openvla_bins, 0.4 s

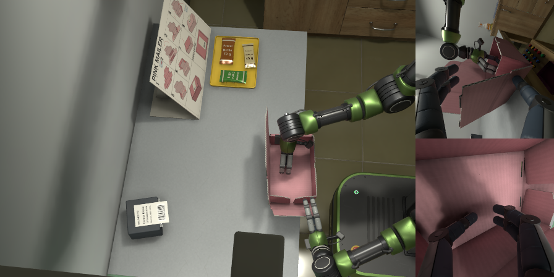R 276 100 1927, 0 80 61, -15 60 -79, 27, tips 0 -21 144, 12 23 147, -12 22 147. L 337 228 1783, -16 -90 41, 19 38 90, 96, tips 0 59 145, 12 -54 147, -12 -54 147. Base. Camera 1831, -6 -42 -91

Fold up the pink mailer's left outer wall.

128 128 128 128 128 128 124 128 128 128 128 128 128 128 128 128 126 118 127 134 138 127 179 128 126 128 128 128 128 128 128 128 128 128 128
